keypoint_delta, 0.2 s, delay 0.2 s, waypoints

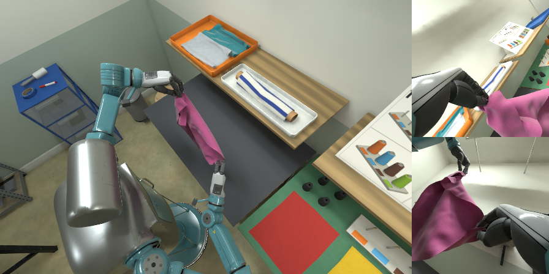R -44 785 315, 13 35 93, 26 -91 31, 0, tips 14 51 120, 22 53 124, 4 57 126. L -169 518 491, 44 89 8, -88 45 -17, 0, tips 12 -41 125, 22 -47 125, 3 -50 127. Base. Camera 1073, -11 86 50, 99 13 0

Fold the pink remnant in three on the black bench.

R500507497501518490504520492t505520489i497482491m501489494 L502522503496500504496500506t508462480i496523487m502516491 B500499500
